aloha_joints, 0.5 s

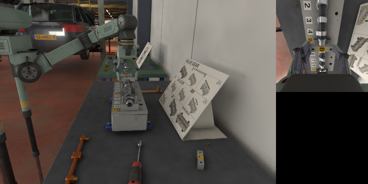R joints -33 114 79 84 67 102 35, 745 -116 196, 0 0 -100, 100 0 0, 71. Torso joints 602. Base. Camera 716 -985 418, 9 94 -33, 100 -9 2
[-0.585, 1.985, 1.382, 1.461, 1.169, 1.784, 0.610, 0.59, 0.602, 0.000, 0.000, 0.000]

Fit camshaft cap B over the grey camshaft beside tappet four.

[-0.593, 1.970, 1.390, 1.487, 1.182, 1.764, 0.601, 0.53, 0.602, 0.000, 0.000, 0.000]
